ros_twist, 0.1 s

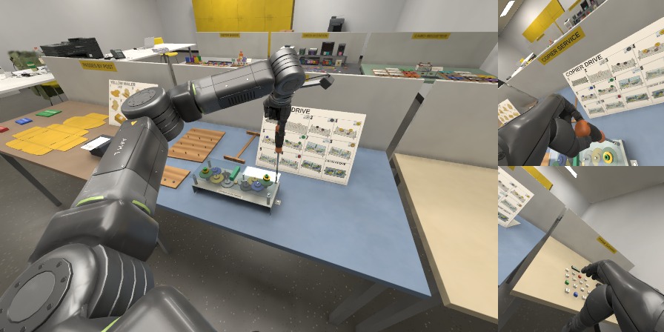R 406 -412 222, 42 2 -91, 91 4 42, 96, tips 15 -12 123, 21 106 124, 4 106 125, -13 107 122, -28 104 102. L 574 303 293, 0 0 -100, -80 -60 0, 12, tips 15 -26 124, 16 -61 126, 7 -45 62, -11 -43 56, -22 -42 51. Base. Head 37 38. Camera 81 51 590, 60 47 -64, 60 -80 -3

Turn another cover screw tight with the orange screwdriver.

right_twist: {linear: {x: 0.003, y: -0.005, z: -0.003}, angular: {x: 0.00, y: 0.00, z: 0.00}}
right_gripper: {position: 0.096}
right_thumb: {thumb_x: 0.000, thumb_y: 0.000, thumb_z: 0.000}
right_index: {index_x: 0.000, index_y: 0.000, index_z: 0.000}
right_middle: {middle_x: 0.000, middle_y: 0.000, middle_z: 0.000}
right_ring: {ring_x: 0.000, ring_y: 0.000, ring_z: 0.000}
right_little: {little_x: 0.000, little_y: 0.000, little_z: 0.000}
left_twist: {linear: {x: 0.019, y: -0.019, z: -0.005}, angular: {x: 0.00, y: 0.03, z: -1.91}}
left_gripper: {position: 0.000}
left_thumb: {thumb_x: 0.000, thumb_y: 0.000, thumb_z: 0.000}
left_index: {index_x: 0.000, index_y: 0.000, index_z: 0.000}
left_middle: {middle_x: 0.000, middle_y: 0.000, middle_z: 0.000}
left_ring: {ring_x: 0.000, ring_y: 0.000, ring_z: 0.000}
left_little: {little_x: 0.000, little_y: 0.000, little_z: 0.000}
cmd_vel: {linear: {x: 0.000, y: 0.000}, angular: {z: 0.00}}
head: {pan: 0.00, tilt: 0.00}
